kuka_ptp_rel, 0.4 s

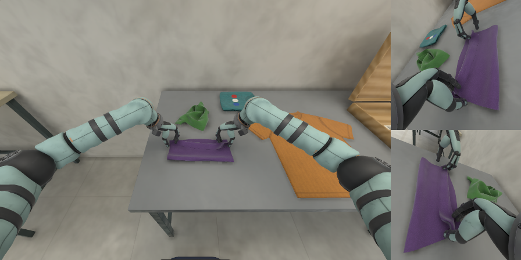R joints 65 45 -48 84 101 -81 24, 568 -122 26, -26 0 -97, 67 72 -18, 33, tips 13 17 104, 18 63 105, 4 62 106. L joints 69 45 -54 86 98 -77 31, 566 101 26, -25 0 -97, -71 68 18, 26, tips 13 -21 105, 19 -58 106, 4 -63 105. Torso joints 188. Base. Head 0 35. Camera 185 0 506, 69 0 -73, 0 -100 0

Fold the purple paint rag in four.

R: GRIP(35.6)
R: SET_thumb({thumb_x 0.3, thumb_y 1.6, thumb_z 0.5})
R: SET_middle({middle_x -0.4, middle_y -1.0, middle_z 0.4})
L: GRIP(35.9)
L: SET_index({index_x -0.6, index_y -1.7, index_z -0.5})
